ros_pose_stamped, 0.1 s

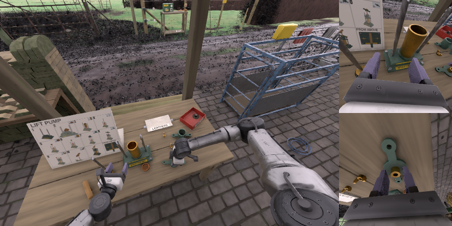R 401 -257 797, 13 15 -98, -75 66 0, 35. L 548 8 884, 70 -64 -31, -67 -74 0, 68. Base. Camera 219 -53 1521, 50 -45 -74, -66 -75 0
right_pose: {position: {x: 0.4009, y: -0.2566, z: 0.7967}, orientation: {x: -0.411, y: 0.906, z: 0.040, w: 0.090}}
right_gripper: {position: 0.0346}
left_pose: {position: {x: 0.5475, y: 0.0078, z: 0.8839}, orientation: {x: 0.756, y: -0.291, z: 0.547, w: 0.211}}
left_gripper: {position: 0.0678}
base: {forward: 0.0000, left: 0.0000, turn_left: 0.000}

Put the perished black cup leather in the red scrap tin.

right_pose: {position: {x: 0.4149, y: -0.2438, z: 0.8234}, orientation: {x: -0.411, y: 0.906, z: 0.040, w: 0.090}}
left_pose: {position: {x: 0.5479, y: 0.0079, z: 0.8841}, orientation: {x: 0.755, y: -0.291, z: 0.548, w: 0.211}}
base: {forward: 0.0001, left: 0.0001, turn_left: 0.000}
